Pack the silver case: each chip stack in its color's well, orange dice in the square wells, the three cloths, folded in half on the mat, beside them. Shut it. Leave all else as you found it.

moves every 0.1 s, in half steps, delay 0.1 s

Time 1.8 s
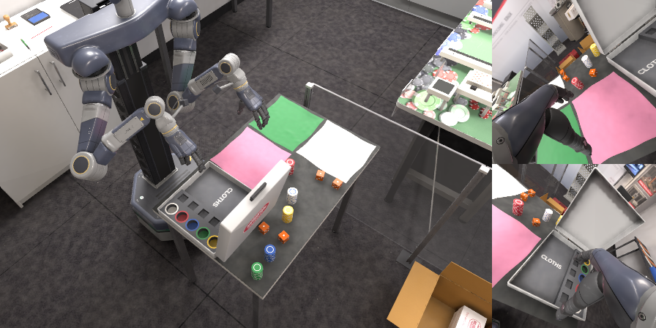C553 R445768455500600500575500434096t515488623i523606624m506606625r490540566l479539560e363749435 L500774510500600500425500566096t515512623i521394624m504394625r487393622l472396602e426774537

B542500500
B534500500
B524500500
B512500500
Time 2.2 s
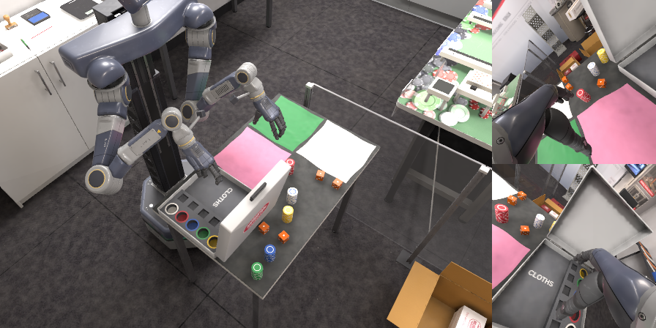C553 R459769442500600500575500434096t515488623i523606624m506606625r490540566l479539560e377749423 L514774497500600500425500566096t515512623i521394624m504394625r487393622l472396602e441774525

hold
hold
hold
hold
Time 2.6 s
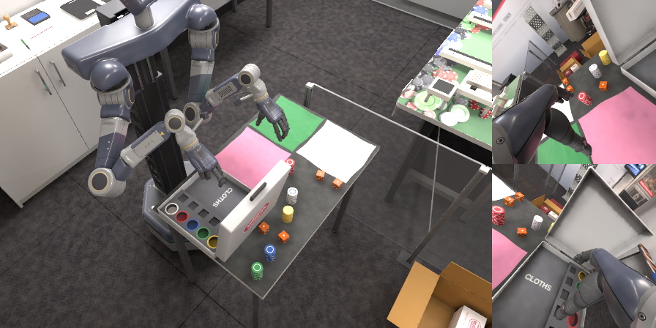C553 R460768441500600500575500434096t515488623i523606624m506606625r490540566l479539560e379749421 L516773496500600500425500566096t515512623i521394624m504394625r487393622l472396602e443774523

hold
hold
hold
hold
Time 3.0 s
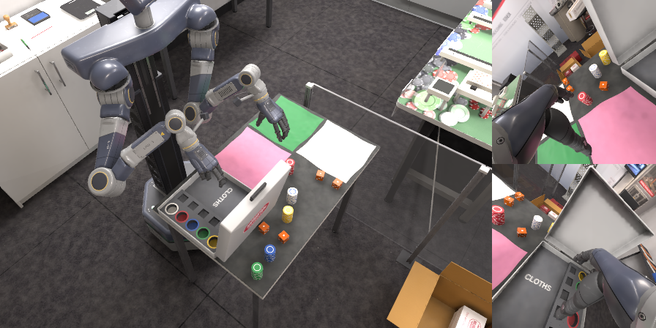C553 R461769440500600500575500434096t515488623i523606624m506606625r490540566l479539560e380749421 L516774495500600500425500566096t515512623i521394624m504394625r487393622l472396602e443774523

hold
hold
hold
L504498503
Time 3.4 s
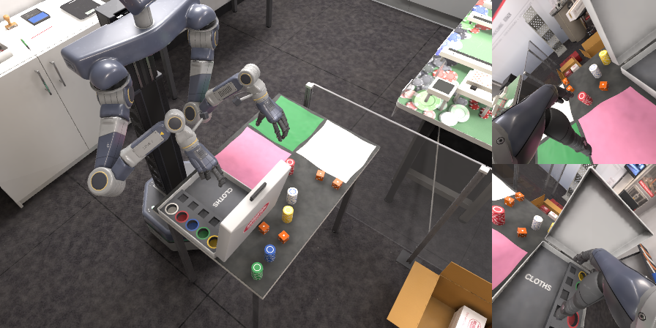C553 R461768441500600500575500434096t515488623i523606624m506606625r490540566l479539560e380749421 L516774495500600500425500566096t515512623i521394624m504394625r487393622l472396602e443774523

L506494504499500498500
L511490503496500497500e514504502
L515488503495500496500e520506503
L522486507495500494500e521504502
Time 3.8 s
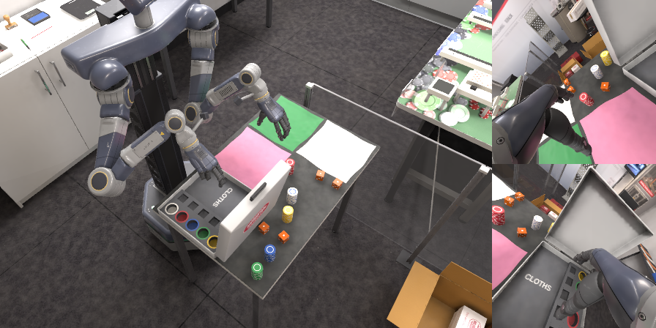C553 R461768441500600500575500434096t515488623i523606624m506606625r490540566l479539560e380749421 L518772495501600499425501566096t515512623i521394624m504394625r487393622l472396602e445774522

L526484507495500494500e526504502
L529482508494500492500e531506504
L531478511493502490500e535506507
L534476514495502489500e539506509
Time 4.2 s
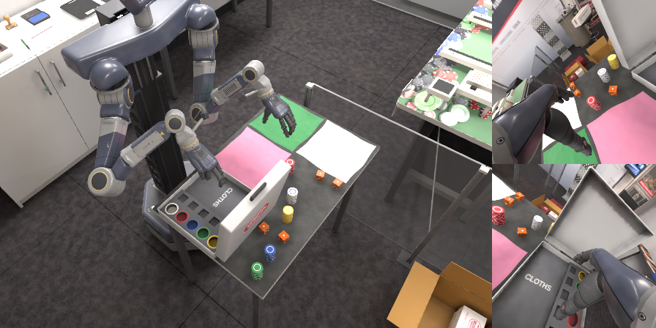C553 R461768441500600500575500434096t515488623i523606624m506606625r490540566l479539560e380749421 L523769496506600495425508566096t515512623i521394624m504394625r487393622l472396602e450775523

L535476516495502489500e540506513
L537476519495502489500e542508517
L538476521494502488500e544508520
L537478524495502487500e543510523
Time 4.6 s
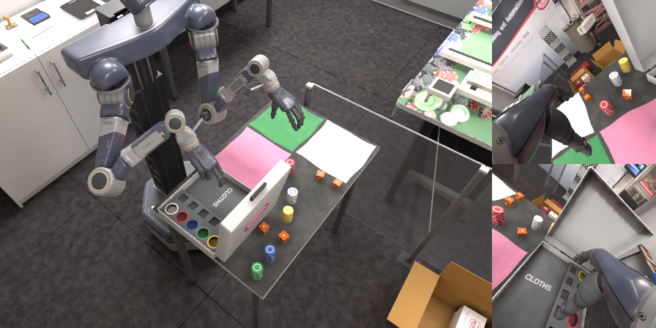C553 R461768441500600500575500434096t515488623i523606624m506606625r490540566l479539560e379749421 L532764499514599491427516566096t515512623i521394624m504394625r487393622l472396602e460776526

L534478527496504488500e546510528
L533478530496504488500e544508533
L533482533498504487500e540508538
L529486535499504489500e539508541
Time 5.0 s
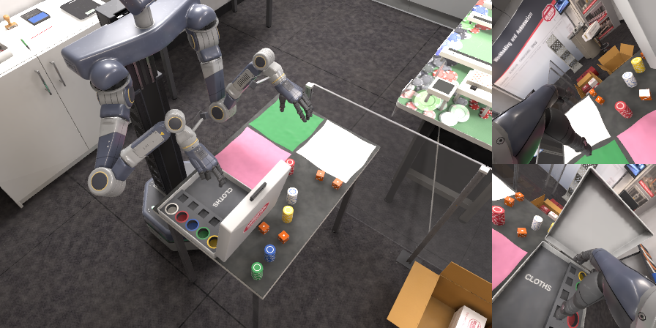C553 R461768441500600500575500434096t515488623i523606624m506606625r490540566l479539560e380749421 L540759505523597488431525568096t515512623i521394624m504394625r487393622l472396602e469778532

L525488536500504491500e536508544
L524492537500506491500e532508549
L519496537501506493500e526508550
L514500540502506495500e522508552
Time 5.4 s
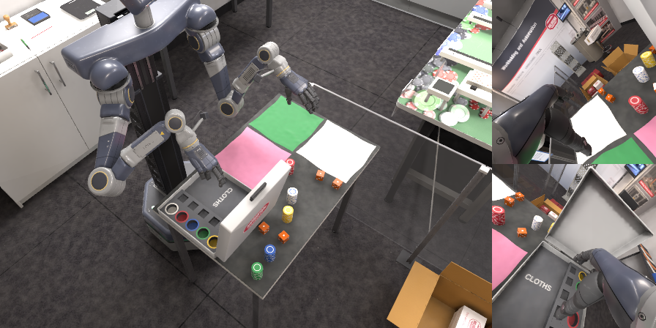C553 R461768441500600500575500434096t515488623i523606624m506606625r490540566l479539560e380749421 L547756512530595487435530570096t515512623i521394624m504394625r487393622l472396602e477780542

L509502540500508496500e516508553
L507506539501508497500e511508553
L504510538502506499500e506506551
L500512538500506500500e501506549
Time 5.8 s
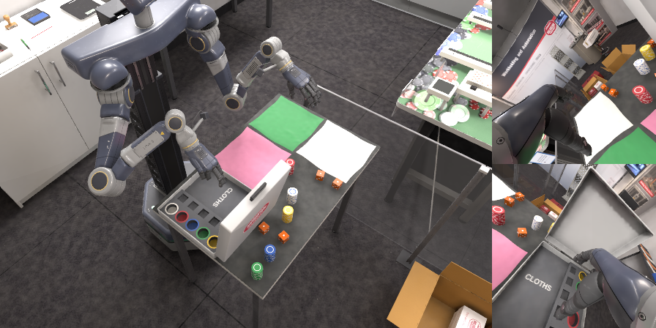C553 R461768441500600500575500434096t515488623i523606624m506606625r490540566l479539560e380749421 L549757521532594487441531574096t515512623i521394624m504394625r487393622l472396602e481782554

L494512537499506503500e496506549
L492512533497506504500e494504546
L490514532497506504500e490504541
L489516531497506504500e488504538
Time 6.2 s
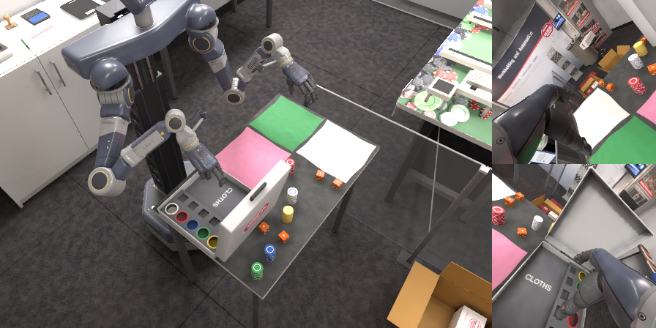C553 R461768441500600500575500434096t515488623i523606624m506606625r490540566l479539560e380749421 L549760528530594485444531577096t515512623i521394624m504394625r487393622l472396602e480783565

L487514527496506505500e487504536
L484514526496504506500e485502532
L483512524496504506500e482502527
L483510520496504505500e483502524
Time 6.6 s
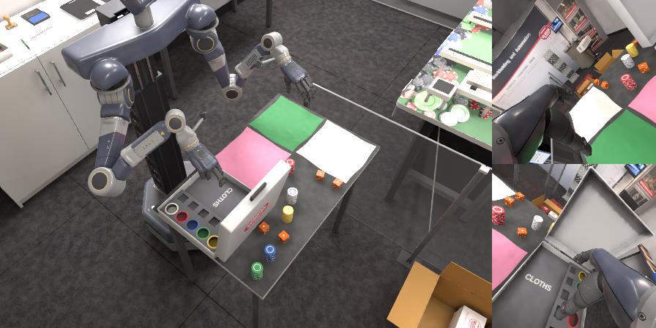C553 R461768441500600500575500434096t515488623i523606624m506606625r490540566l479539560e380749421 L546764534526595481446531578096t515512623i521394624m504394625r487393622l472396602e476784573

L484508517494504505500e484502522
L486506516494504505500e484502517
L487506514495502503500e485502514
L488506511495502503500e487502514
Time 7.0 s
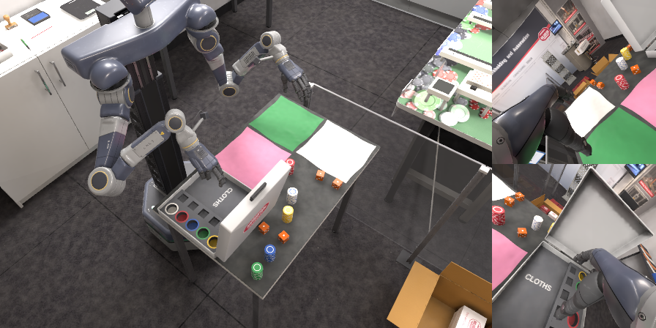C553 R461768441500600500575500434096t515488623i523606624m506606625r490540566l479539560e380749421 L542766538522595476447532578096t515512623i521394624m504394625r487393622l472396602e472785577

L489504510495502503500e491502509
L491502509496502502500e492500506
L492502506497502504500e495500507
L493500504e496500505
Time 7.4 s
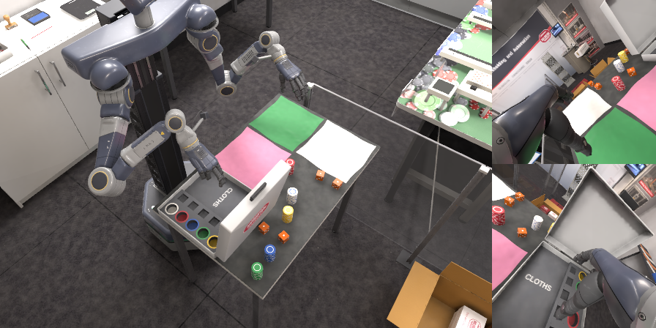C553 R461768441500600500575500434096t515488623i523606624m506606625r490540566l479539560e380749421 L540767540520594473447534578096t515512623i521394624m504394625r487393622l472396602e470785580

Le498502501
L496500502
hold
hold
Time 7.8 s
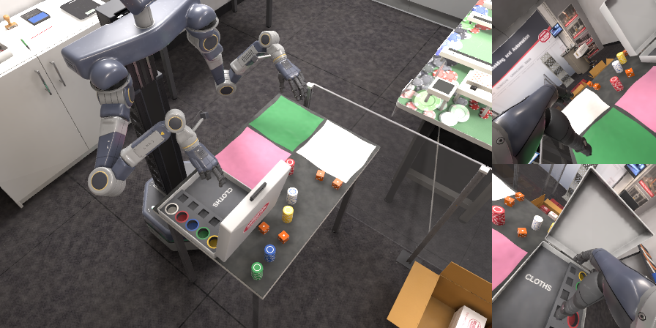C553 R461768441500600500575500434096t515488623i523606624m506606625r490540566l479539560e380749421 L539767540519594472447534578096t515512623i521394624m504394625r487393622l472396602e469785580

hold
hold
L498498501
hold
L496498502
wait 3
R514502509t500501500m500499500
R531504520i500498501m501500500
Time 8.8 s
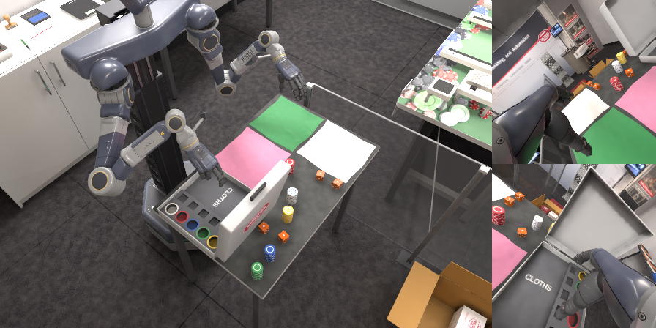C553 R461768441500600500575500434096t515488623i523606624m506606625r490540566l479539560e380749421 L539767541519594472447534578096t515512623i521394624m504394625r487393622l472396602e469785580

R548506532t500505501i500496501m500497500r500500499l500500499
R562510538t500503501m500496500
R568510539t501502501i501499500e581490505
R566510540t500501500i501499500m500497500e579488509
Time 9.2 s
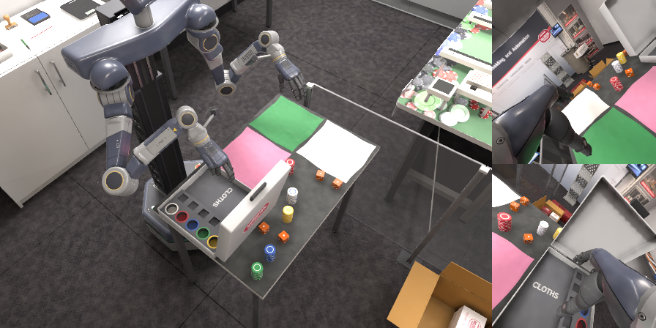C553 R471770447500600500575500434096t515492624i523602625m506604625r490540566l478539559e393749421 L539767540519594472447534578096t515512623i521394624m504394625r487393622l472396602e469785580

R566510540l500500501e576492517
R566510540t499503500i500497500m500497500r500500501e575492522
R566510540t500505501i500497500r501500500l501500500e569492525 L498498501
R568510539t500503500i500497500m500497500r500500501l501500500e567492529
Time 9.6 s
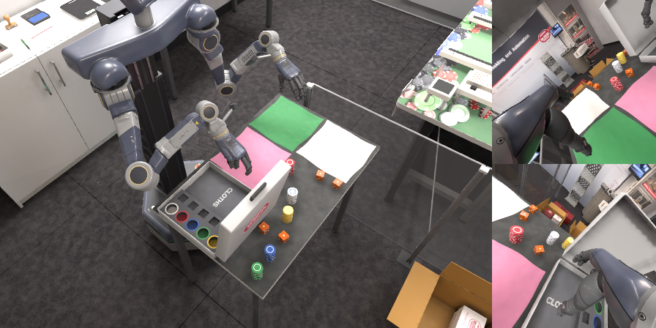C553 R487773456499600500575500434092t515493624i524600625m506601625r490540566l478539560e411746425 L539767541519594472447534578096t515512623i521394624m504394625r487393622l472396602e469785580

R568512537t500506501r500500499e564490532
R567514535t500502500i500498500m500497500r499500500e560488534
R567514535t500504500i500497500
R567516533t500509501i500494501m500495500r500500498l500500498
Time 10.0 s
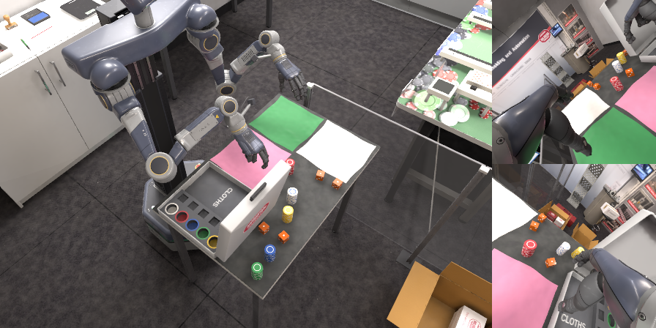C553 R503776465499600500575500434083t515499625i524597625m506597625r490540566l479539560e425744432 L539767541519594472447534578096t515512623i521394624m504394625r487393622l472396602e469785580

R567518529t500501500i500499500m500499500r501500500l500499500
R570520527t500507500i500496500m500495500r500500499l500500499
R569520525t500498499i500499499m500497500r500500501l500500501
R568520523t500502500i500499500m500496500e544484547
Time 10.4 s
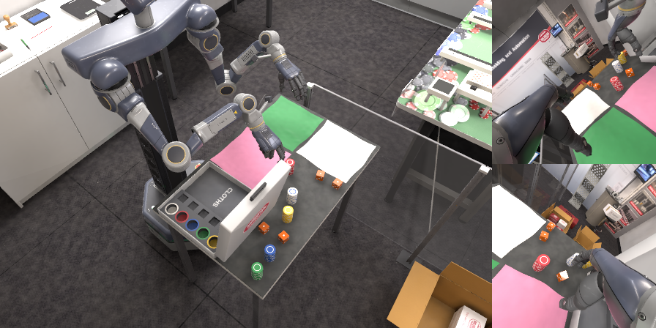C553 R519780472499600500575501434075t515504625i524593626m506594625r490540565l479539559e437742442 L539767541519594472447534578096t515512623i521394624m504394625r487393622l472396602e469785580

R560520521t500512499i499493500m500492499r500501498l500501498e538482543
R548516516t500502500i500498500m500499500r500500501l501500500
R535512511t500505500i500495500m500497500r500500499l501500499
R524506508t500493500i500502500m500503501r500500502l500500501
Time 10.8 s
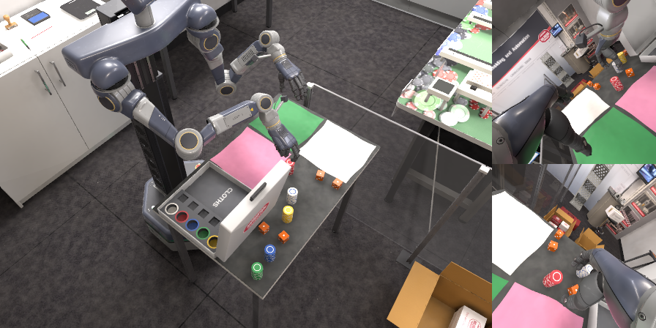C553 R533785477499600500575501434060t515512625i523587626m506587625r490541564l479540558e445739452 L540767541519594472447534578096t515512623i521394624m504394625r487393622l472396602e469785580

R513502503i500502500r500500501l500500501
Rm500502500
hold
R496498500
